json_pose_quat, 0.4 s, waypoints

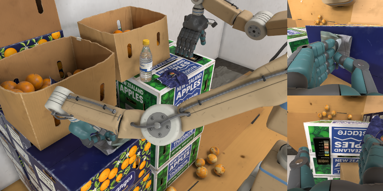R 681 -310 1003, 0 0 -100, 0 100 0, 156, tips 0 -96 181, 43 93 184, 14 93 184, -14 93 184, -43 93 184. L 583 421 897, 2 -49 -87, -7 87 -49, 0, tips 0 8 175, 43 -11 182, 14 -11 182, -14 -11 182, -43 -11 182. Camera -17 809 1569, 57 -59 -57, -72 -70 0
{"right": {"position": [0.681, -0.310, 1.003], "rotation": [0.002, 0.001, -1.000, 0.000], "gripper": 0.156, "thumb": [0.000, -0.096, 0.181], "index": [0.043, 0.093, 0.184], "middle": [0.014, 0.093, 0.184], "ring": [-0.014, 0.093, 0.184], "little": [-0.043, 0.093, 0.184]}, "left": {"position": [0.583, 0.421, 0.897], "rotation": [0.001, -0.038, 0.966, -0.256], "gripper": 0.000, "thumb": [0.000, 0.008, 0.175], "index": [0.043, -0.011, 0.182], "middle": [0.014, -0.011, 0.182], "ring": [-0.014, -0.011, 0.182], "little": [-0.043, -0.011, 0.182]}}

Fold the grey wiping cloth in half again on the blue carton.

{"right": {"rotation": [0.003, 0.001, -1.000, 0.000]}, "left": {"position": [0.584, 0.430, 0.884], "rotation": [0.003, -0.037, 0.961, -0.274], "thumb": [0.000, -0.008, 0.167], "index": [0.043, -0.002, 0.179], "middle": [0.014, -0.002, 0.179], "ring": [-0.014, -0.002, 0.179], "little": [-0.043, -0.002, 0.179]}}
